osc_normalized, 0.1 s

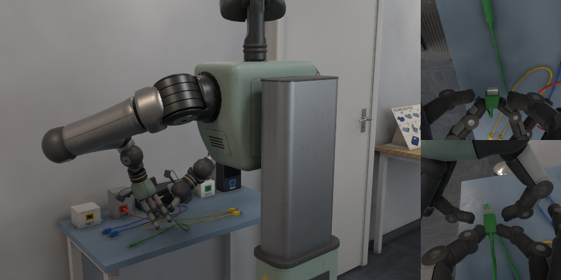R 449 101 875, 5 83 -56, 100 -8 -3, 9, tips 0 -15 143, 23 78 145, 0 13 145, -23 89 140. L 448 124 869, -2 -27 -96, 100 -8 0, 36, tips 0 28 129, 23 -100 131, 0 -26 130, -23 -103 129. Base. Camera -818 795 1423, 79 -58 -20, -59 -80 -1

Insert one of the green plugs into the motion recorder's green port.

[0.000, 0.000, 0.000, 0.000, 0.000, 0.000, 1.00, 0.000, 0.000, 0.000, 0.000, 0.000, 0.000, 0.000, 0.000, 0.000, 0.000, 0.000, 0.000, 0.001, 0.010, 0.028, 0.000, 0.000, 0.000, 0.42, 0.000, 0.000, 0.000, 0.000, 0.000, 0.000, 0.000, 0.000, 0.000, 0.000, 0.000, 0.000, 0.000, 0.000, 0.000]
